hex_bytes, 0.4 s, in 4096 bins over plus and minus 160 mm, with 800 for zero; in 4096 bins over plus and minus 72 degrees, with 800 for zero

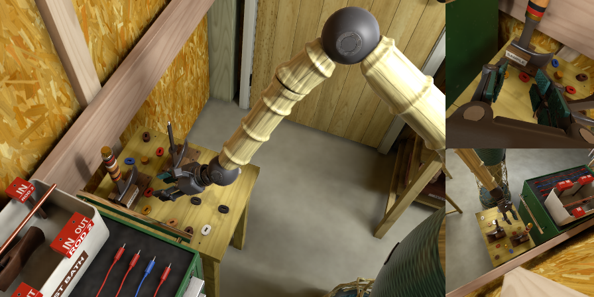R -177 1103 617, -79 61 11, 14 -1 99, 50. Camera 1215, 0 82 57, 100 0 0

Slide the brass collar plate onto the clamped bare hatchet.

802683B1C77A7EB87A8DB
